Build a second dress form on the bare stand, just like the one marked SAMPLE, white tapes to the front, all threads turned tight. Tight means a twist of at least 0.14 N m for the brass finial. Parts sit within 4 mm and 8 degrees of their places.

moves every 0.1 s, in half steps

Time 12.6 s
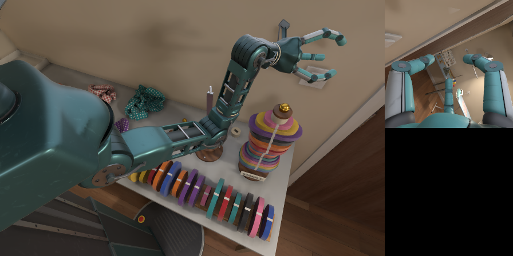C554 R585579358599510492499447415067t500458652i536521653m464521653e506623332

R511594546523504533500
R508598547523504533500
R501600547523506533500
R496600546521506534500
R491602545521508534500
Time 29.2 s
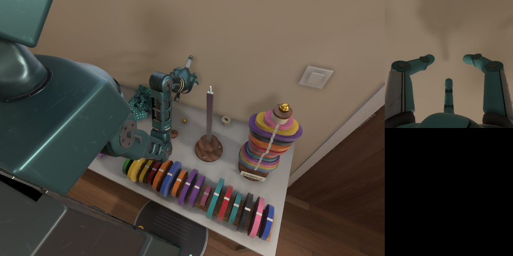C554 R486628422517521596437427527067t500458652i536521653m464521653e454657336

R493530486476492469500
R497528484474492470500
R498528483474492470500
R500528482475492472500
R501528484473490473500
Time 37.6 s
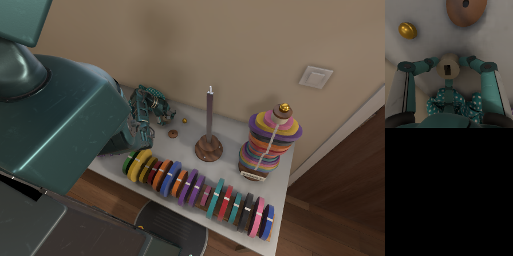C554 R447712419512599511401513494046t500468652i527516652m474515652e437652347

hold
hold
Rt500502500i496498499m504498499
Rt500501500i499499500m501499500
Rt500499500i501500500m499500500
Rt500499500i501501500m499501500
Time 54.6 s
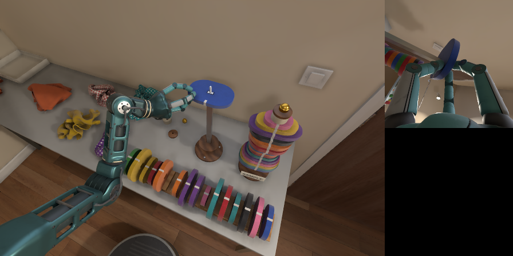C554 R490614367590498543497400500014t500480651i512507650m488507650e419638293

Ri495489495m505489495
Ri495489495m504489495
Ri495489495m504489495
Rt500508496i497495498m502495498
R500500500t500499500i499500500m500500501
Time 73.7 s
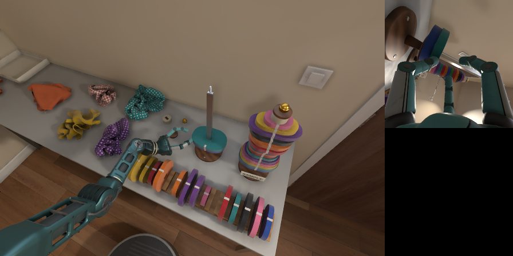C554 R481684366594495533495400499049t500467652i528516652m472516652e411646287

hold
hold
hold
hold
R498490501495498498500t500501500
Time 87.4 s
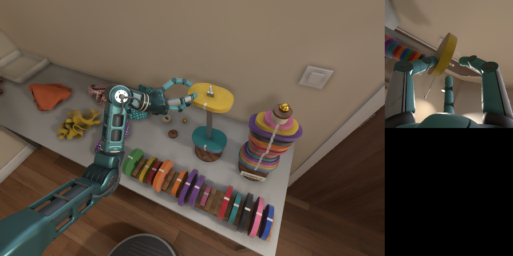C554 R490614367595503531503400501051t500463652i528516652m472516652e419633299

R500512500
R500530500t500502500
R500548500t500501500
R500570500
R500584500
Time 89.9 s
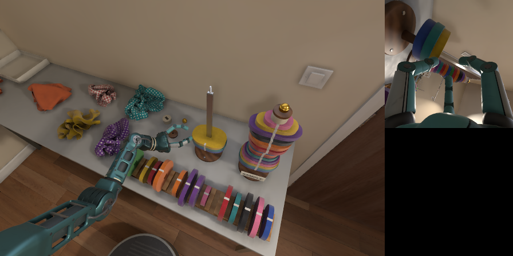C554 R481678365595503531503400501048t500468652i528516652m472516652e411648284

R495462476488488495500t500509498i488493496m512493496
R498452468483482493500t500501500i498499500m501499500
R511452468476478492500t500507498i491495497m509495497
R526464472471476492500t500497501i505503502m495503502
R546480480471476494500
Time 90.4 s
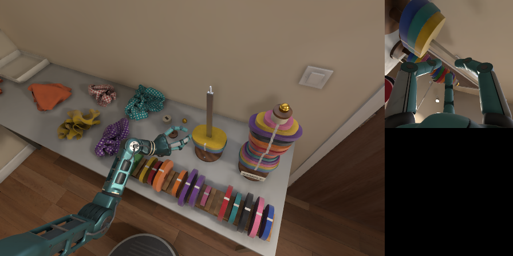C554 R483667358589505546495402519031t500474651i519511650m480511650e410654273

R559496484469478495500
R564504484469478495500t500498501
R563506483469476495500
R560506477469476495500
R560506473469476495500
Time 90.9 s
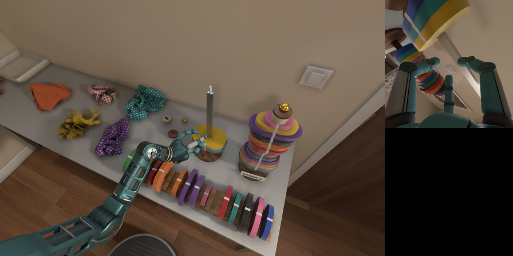C554 R498668354578516561485411543042t500470652i525515652m475515652e418654270

R557506467470476497500
R556508464470474497500
R553508458471474496500
R553506454471474496500
R550504448471474494500
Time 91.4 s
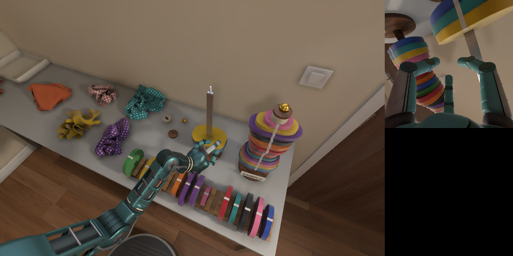C554 R512670344563532571471425560042t500470652i525515652m475515652e426653267

R547506446471474494500
R543508439471474494500
R542506435472472494500
R541504429472472494500
R539502425472474494500
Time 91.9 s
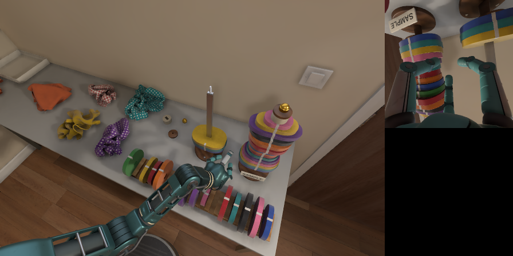C554 R522672330549545574454441567042t500470652i525515652m475515652e434651261

R535502421472474494500
R533504417471474492500
R530504412471474492500
R528502408471474492500
R527500404471474490500
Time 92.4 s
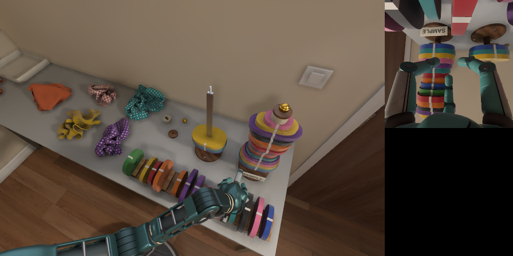C554 R531673306534562570433464565042t500470652i525515652m475515652e440650254

R526500403471474490500
R524504399471476490500
R521508398469476491500
R518518404470476493500
R518530413470476493500
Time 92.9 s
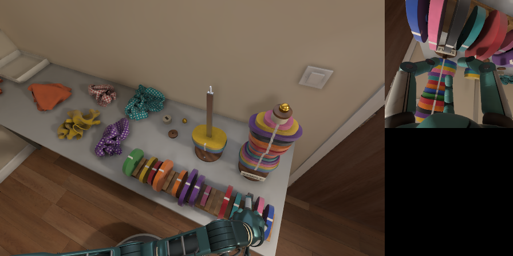C554 R536675281526577558418486555042t500470652i525515652m475515652e445648245

R517542429471480494500
R515546444473482495500
R510540462480486496500
R506528477487492497500
R502512490
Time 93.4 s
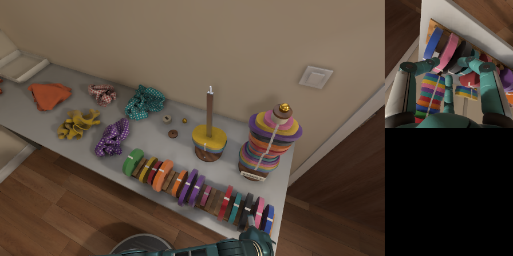C554 R539685268521586546410498544042t500470652i525515652m475515652e447648242

R500504496
R499500498499500498500
R500500500
hold
hold
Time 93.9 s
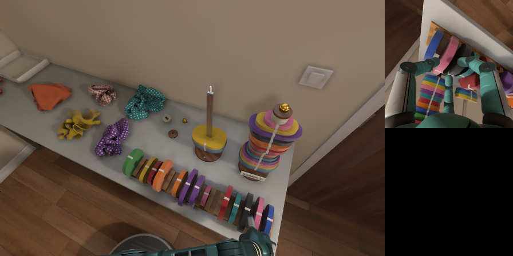C554 R540686267522587545410500544042t500470652i525515652m475515652e447648242

R502504504
R503510505
R504518509
R504524513
R505526515
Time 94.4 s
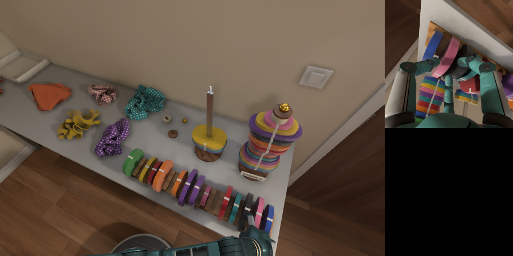C554 R541690269521587545410500543042t500470652i525515652m475515652e447647242

R506526513
R504520509
R503514505
hold
hold
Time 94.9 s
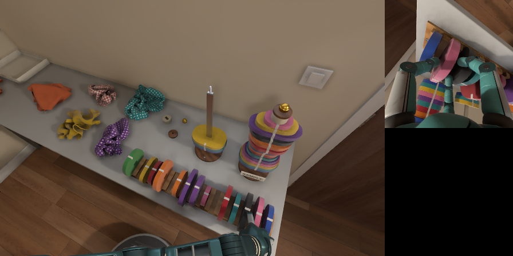C554 R541694270521587545410500544042t500470652i525515652m475515652e448647243

hold
Rt500505500i496498500m504498500
hold
Rt500505500i496498500
Rt500505500i496498500m504498500
Rt500505500i496498500m504498500
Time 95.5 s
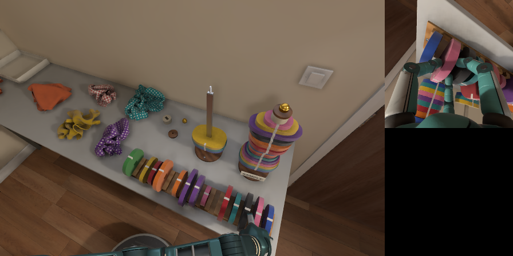C554 R541694270522587545410500544032t500476653i521512652m479512652e448647243

Rt500505500i496498500
Rt500500499i499500500m504498500
Rm505497500
hold
Rt500503499i496498498m503498498
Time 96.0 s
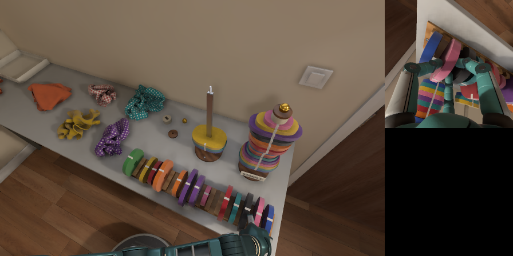C554 R541694270522587545410500544028t500476652i520511653m482510653e448647243

Rt500510497i489494495m508495495
Rt500515494i483490491m515491491
R500494500t500516493i483490491m517490490
R500488500
R500474500t500516493i488493494m512492493
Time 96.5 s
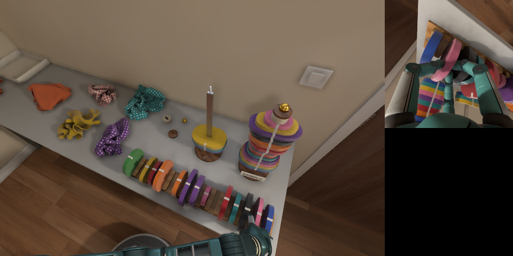C554 R541693270522587545410500544016t500479652i512507649m488507650e448647243

R497458499502500499500i490493495m510493494
R496438495507500496500i490493495m510493494
R488426488513502494500i490493494m510492494
R479414479522504489500i490492494m510492494
R470408470530504488500i491492494m509492494
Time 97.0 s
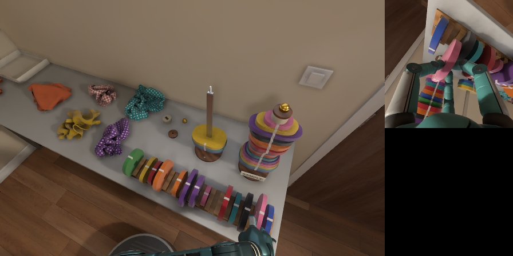C554 R539677268526582551411501545015t500480651i512507650m488507650e445649241

R467406474533504486500i491492494m509492494
R467412487536506487500i491492494m509491494
R468422516537506493500i491492494m509491494
R472434547538508499500i492491494m509491494
R476442574536508505500i492491494m508491494
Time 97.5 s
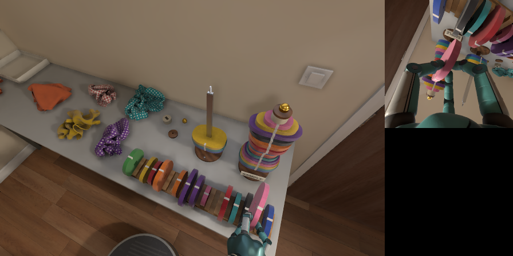C554 R531654272537558573414491550015t500480651i512507650m488507650e438653237

R475450590535508507500t500515493i492491495m508490495
R474452597536508509500i492491495m508490495
R470452597537510513500i492490495m508490495
R469448591537510513500i492490495m508489494
R465448587537510513500i492490494m508489493
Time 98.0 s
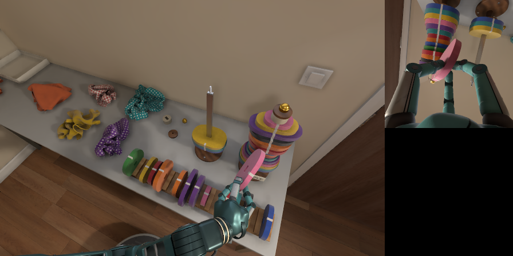C554 R524640296539536584420467551015t500480651i512507650m488507650e436654244

R464450580537510513500i492490494m507489493
R462450577538512515500i493490494m507489494
R461450570538510515500i493490494m507489494
R458450565537510515500i493490495m506489495
R459452558537510515500t500515492i493490495m506489495
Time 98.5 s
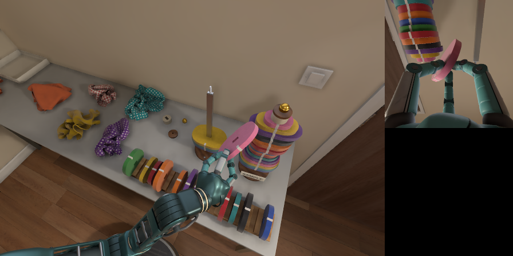C554 R515628313544515588430444545015t500480651i512507650m488507650e433654251

R459454553537510515500i494490495m506489495
R459456547537510515500t500516492i494490495m506489495
R457456544535510516500t500514493i494489495m506489495
R456456537536510518500i494489495m506489495
R456458533536508518500t500515493i494489495m506489495
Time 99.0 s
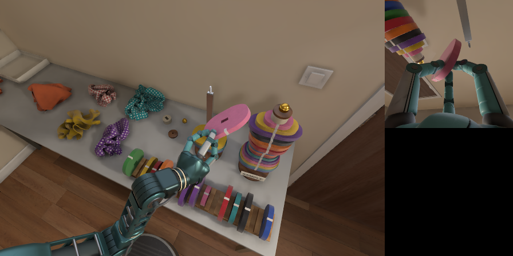C554 R503615326553493585445421528015t500481651i513507650m488507650e428655257

R456460528536508518500i494489495m506488494
R457464526534510519500i494489495m505488495
R460468528532510520500i495489495m505488495
R467470536527512523500i495489495m505488495
R477472554521516525500i495489495m505488495
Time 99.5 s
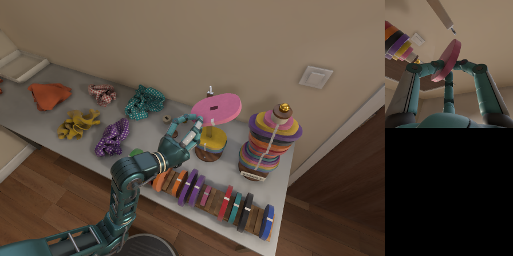C554 R494607332562482576460409510015t500481651i513507650m488507650e424655262

R485476574516518528500i495489495m505488495
R490480588513520531500i495489495m504488495
R493480595510520533500i495489495m504488495
R494480592507520532500t500515492i495489495m504488495
R497480584505518529500i495488495m504488495
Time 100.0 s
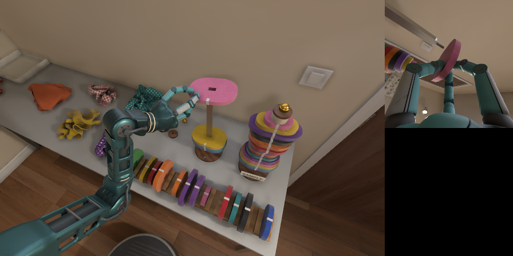C554 R492601356579495561490401504015t500481651i513507650m488507650e426642285

R498484568505514524500i496488495m504488495
R499490547503510516500t500515493i496488496m504488496
R500494527503506510500i496488496m504488496
Ri496488496m504488496
Ri495488495m504488495
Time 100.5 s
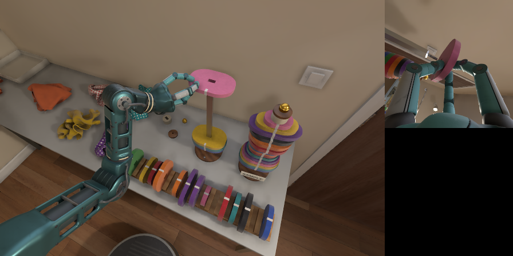C554 R492600364584502555501400501016t500481651i513507650m488507650e427633296

Rt500515492i495488495m504488495
Ri495488495m504488495
Ri496488495m504489495
Rt500515493i495488495m504489496
Ri495488495m504489496
Ri496488496m504489496
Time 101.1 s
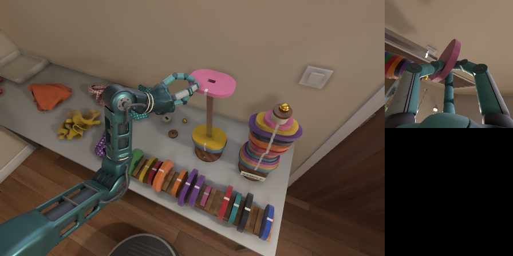C554 R492600364583502555501400501016t500481651i513507650m487507650e427633295

R498500501i496488496m504488496
R497504504501500497500i496488496m504488496
R495514504502500495500t500516492i495488495m504488496
R495524504504500494500i495488495m504488495
R496532502502502495500t500515492i495488495m504488495
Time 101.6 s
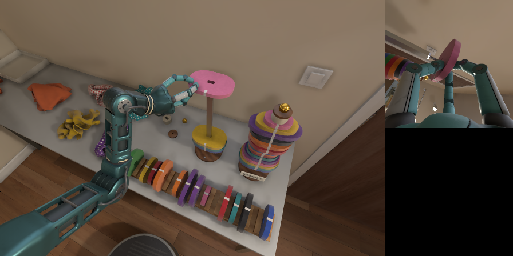C554 R492602365583499555499400500016t500481651i513507650m487507650e425635294

R498536501i495488495m504488495
R500540500i496488495m504489496
R500542500i495488495m504489496
R499536498t500515493i496488495m504489496
R499528498i496488496m504489496
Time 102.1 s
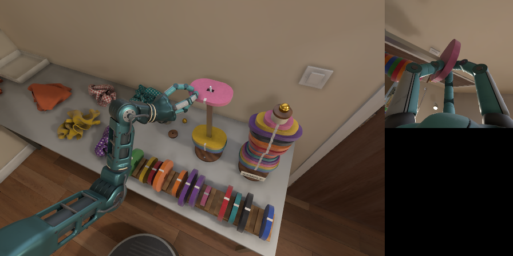C554 R492612365584498555498400500016t500481651i513507650m488507650e422640289

R500514500i496488496m504489496
Ri496488496m504489496
R500500500i495488495m504489496
Ri495488495m504489496
Rt500516492i495488495m504489496
Rt500508496i497495498m502495498
Rt500499500i500500501m501500500
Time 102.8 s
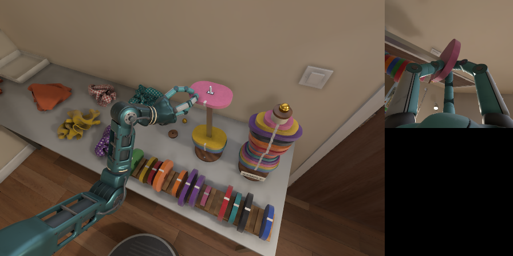C554 R492614365584498555498400500016t500481651i513507650m487507650e422641288

Ri501500500m499500500
Rt500499500i501501500m498501500
Rt500500499i502501499
R500500500t500499500i503502500m497502500
Rt500492500i511506501m488507501
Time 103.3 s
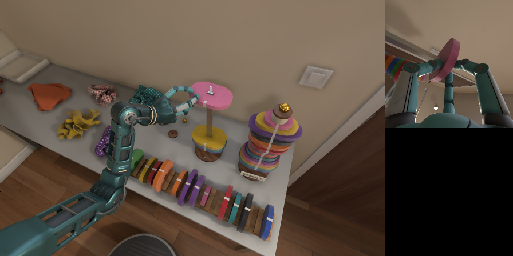C554 R492614365584498555498400500022t500476651i515509650m485509650e422641288

Rt500489501i515509502m484509502
Rt500489501m489507502
Rt500495501i506503501m495503501
R500504500t500499500i501500500
R500508500t500501500
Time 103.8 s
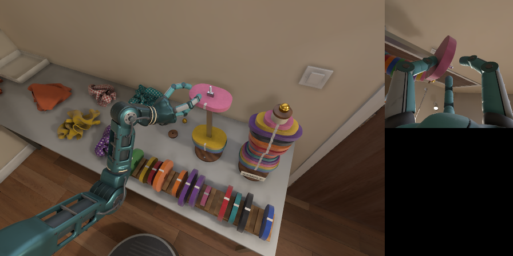C554 R492614365584498555497400500051t500465653i529517652m472516652e422641288

R500522500
R500540500t500501500
R499564498
R499584498
R500596500t500501500
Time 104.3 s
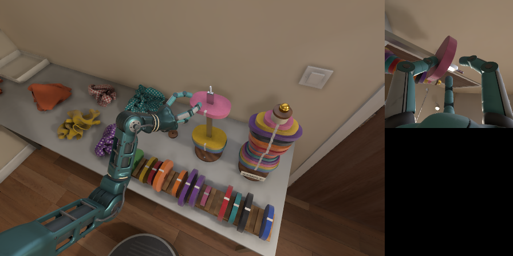C554 R492627365584498554497400500050t500466653i528516652m472516652e420646283

R498602501
R497604499
R497606499
R499604498
R499604498t500501500
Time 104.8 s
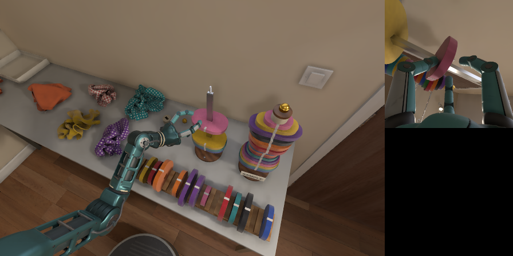C554 R491653365584497554497400500049t500466653i528516652m472516652e416652275

R496596497
R490584494
R481560489
R473536482
R471514481
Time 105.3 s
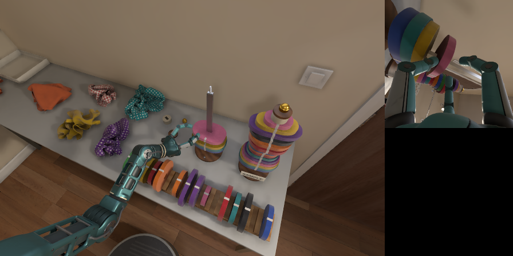C554 R488672363584498555497400500049t500467653i528516652m472516652e413655271

R476504483
R484500490
Rt500501500
hold
hold
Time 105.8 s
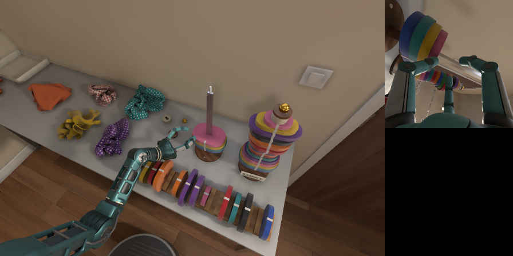C554 R484673360584498555497400500049t500467653i528516652m472516652e411656268

R502494499497498499500t500501500m501500500
R503488496492494497500t500506498i493496498m507496498
R504478494483490497500t500502500i499499500m502499500
R505468491477488494500t500504499i496498499m505497499
R508460489471486492500t500509497i489494496m511494496
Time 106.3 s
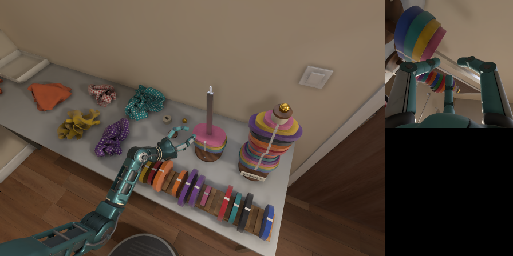C554 R485668360580502560495401510041t500471652i525515651m475514652e411656267

R509460487469484491500t500499501i501500501m499501501
R508464485469482491500
R508472480468482489500t500494502
R508488476468480489500
R509500469470478488500
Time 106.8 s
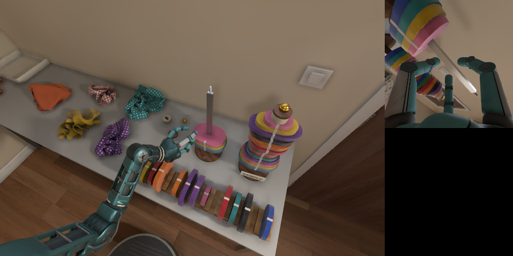C554 R487661355570514570483408535042t500471652i526515652m475515653e414656265

R509512464470478488500
R509518460471478487500
R507520459471478487500
R505522455470478488500
R502520454470476488500
